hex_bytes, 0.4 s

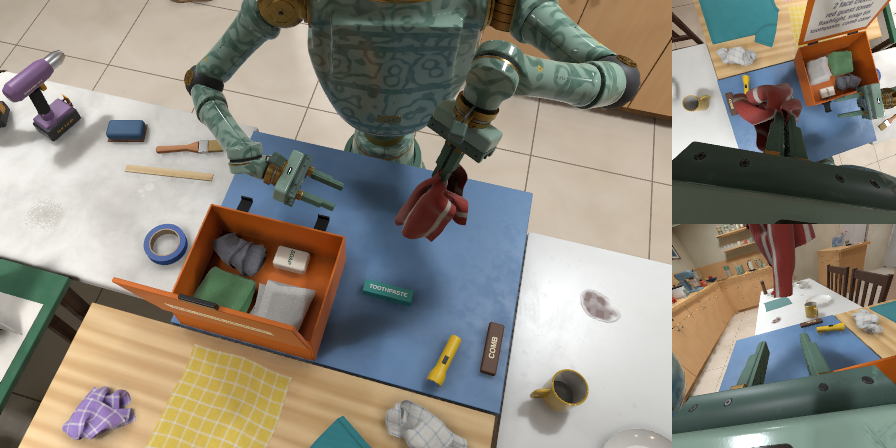R -27 1102 667, 91 21 -34, -35 0 -94, 44. L 169 877 574, -30 91 -30, -71 0 70, 3. Base. Camera 1368, -2 88 48, 100 2 0

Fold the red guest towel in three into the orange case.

80080080080080080099F800800800800800800F9D800800800
